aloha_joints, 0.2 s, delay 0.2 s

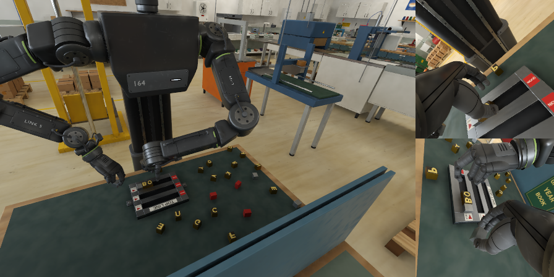R joints -39 74 -43 136 -23 -31 50, 143 -200 934, -2 -2 -100, 68 73 -3, 19, tips 13 23 104, 20 54 105, 5 55 105, -8 35 47, -18 35 43. L joints 52 4 -112 97 88 -68 -86, 152 -57 920, -2 0 -100, 100 1 -2, 37, tips 13 -14 104, 20 -64 106, 6 -63 105, -8 -34 51, -18 -33 46. Torso joints 923. Base. Camera 751 -171 1474, -73 42 -54, 46 88 5
[0.915, 0.071, -1.947, 1.696, 1.534, -1.194, -1.506, 0.46, 0.013, -0.014, 0.104, 0.020, -0.064, 0.106, 0.006, -0.063, 0.105, -0.008, -0.034, 0.051, -0.018, -0.033, 0.046, -0.675, 1.285, -0.758, 2.378, -0.404, -0.537, 0.867, 0.24, 0.013, 0.023, 0.104, 0.020, 0.054, 0.105, 0.005, 0.055, 0.105, -0.008, 0.035, 0.047, -0.018, 0.035, 0.043, 0.923, 0.000, 0.000, 0.000]

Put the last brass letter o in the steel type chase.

[0.965, 0.474, -2.044, 2.037, 1.400, -1.116, -1.501, 0.47, 0.013, -0.014, 0.104, 0.020, -0.065, 0.106, 0.005, -0.064, 0.105, -0.008, -0.034, 0.054, -0.018, -0.033, 0.049, -0.597, 0.872, -0.761, 2.404, -0.376, -1.016, 0.924, 0.06, 0.015, 0.037, 0.100, 0.019, 0.047, 0.103, 0.005, 0.047, 0.102, -0.008, 0.035, 0.048, -0.018, 0.035, 0.043, 0.924, 0.000, 0.000, 0.000]
